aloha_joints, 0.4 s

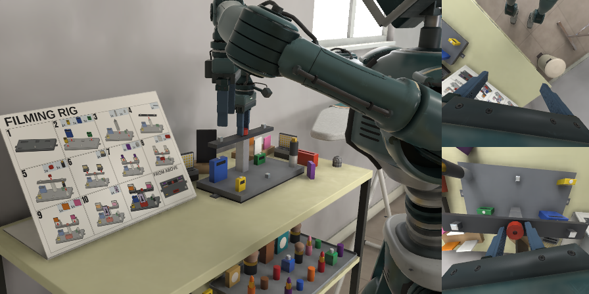R joints 96 80 -97 89 -89 89 -156, 424 -502 163, 0 0 -100, 26 97 0, 40. L joints 114 12 -90 88 -67 96 -103, 416 -12 323, 0 0 -100, 0 100 0, 110. Torso joints 488. Base. Camera 296 927 534, 13 -95 -29, -99 -14 1
[1.986, 0.210, -1.568, 1.531, -1.167, 1.673, -1.798, 1.00, 1.683, 1.393, -1.697, 1.556, -1.550, 1.554, -2.719, 0.36, 0.488, 0.000, 0.000, 0.000]

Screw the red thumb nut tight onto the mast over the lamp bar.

[1.986, 0.210, -1.568, 1.532, -1.167, 1.673, -1.798, 1.00, 1.683, 1.393, -1.697, 1.555, -1.551, 1.554, -2.701, 0.24, 0.488, 0.000, 0.000, 0.000]
